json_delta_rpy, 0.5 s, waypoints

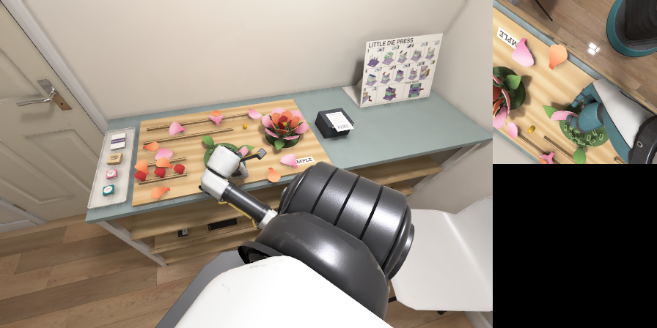R 346 -445 75, 55 -73 -40, -44 15 -88, 9, tips 14 30 125, 16 64 125, 6 44 74, -10 41 65, -21 39 59. Base. Head -53 53. Camera 36 -65 691, 36 -48 -80, -80 -60 0

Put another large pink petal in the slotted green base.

{"arm": {"position": {"x": -25.2, "y": 23.1, "z": 62.0}, "rotation": {"roll": 3.0, "pitch": -6.7, "yaw": -10.9}, "grip": 0.57, "thumb": {"thumb_x": -0.1, "thumb_y": -32.0, "thumb_z": -0.8}, "index": {"index_x": -0.7, "index_y": 31.6, "index_z": 0.2}, "middle": {"middle_x": 0.0, "middle_y": -1.0, "middle_z": 0.0}, "ring": {"ring_x": 0.0, "ring_y": -1.0, "ring_z": 1.0}, "little": {"little_x": 0.2, "little_y": 0.1, "little_z": 0.0}}, "base": {"forward": -0.1, "left": 0.1, "turn_left": 0.0}}
